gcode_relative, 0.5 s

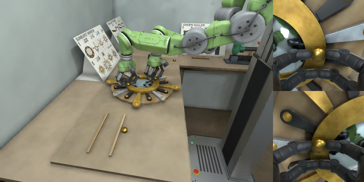R 477 -17 855, 6 -5 -100, 63 77 0, 18, tips 19 -16 131, 18 18 131, -18 5 129, -18 -5 129. L 616 74 855, 4 -6 -100, 84 54 0, 18, tips 20 16 130, 18 -18 130, -18 -5 129, -18 5 129. Base. Camera 420 865 1304, 15 -84 -52, -98 -17 0

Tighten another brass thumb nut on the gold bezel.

T1 G91 G1 X-3.6 Y-3.3 Z0.2 A0.0 B0.0 C-16.2 S3.3
T1 M100 (index) 0.0 -1.0 -1.0
T1 M100 (middle) 0.0 0.0 -1.0
T2 G91 G1 X-4.7 Y-2.3 Z0.2 A0.0 B-0.2 C-16.0 S3.0
